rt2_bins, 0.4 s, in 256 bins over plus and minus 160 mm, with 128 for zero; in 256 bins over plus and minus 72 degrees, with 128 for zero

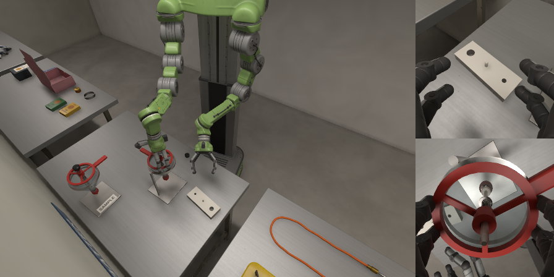R 618 -22 247, 4 -1 -100, -65 -76 -2, 109, tips 21 -62 148, 18 63 147, -18 61 147, -18 -62 146. L 547 171 151, 77 31 -56, 38 -93 0, 78, tips 19 47 147, 18 -47 147, -18 -47 147, -18 47 147. Base. Camera 1114 478 1073, -62 -30 -73, -40 92 -4

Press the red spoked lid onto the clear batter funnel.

0 128 128 127 128 128 128 67 128 128 128 128 128 128 128 128 128 128 128 128 129 128 128 128 128 128 97 128 128 128 128 128 128 128 128 128 128 128 128 128 128 128
